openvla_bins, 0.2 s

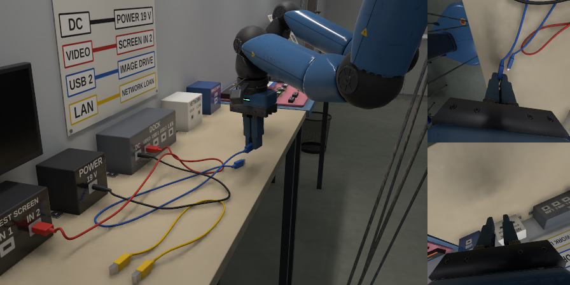R 97 -153 1258, -44 84 31, -45 9 -89, 21. L 92 -1 1014, 5 93 37, -79 -19 58, 8. Base. Camera 389, 0 -95 -33

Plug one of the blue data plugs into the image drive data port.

124 131 121 93 113 142 56 122 119 146 138 95 104 0 128 128 128
